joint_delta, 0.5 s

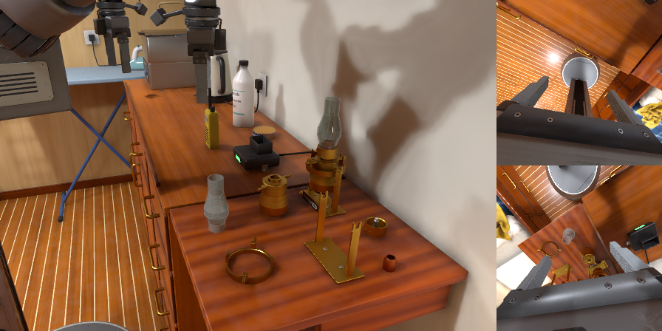R joints 133 44 -114 141 -71 24 -144, 365 -277 298, 0 1 -100, 53 85 0, 110. L joints 123 11 -93 142 -66 22 -135, 305 86 294, 0 0 -100, 0 -100 0, 110. Torso joints 842. Camera 9 -960 490, 51 75 -43, 83 -56 1

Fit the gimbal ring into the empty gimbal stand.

R470570416481492414610500 L501500500499500501500500
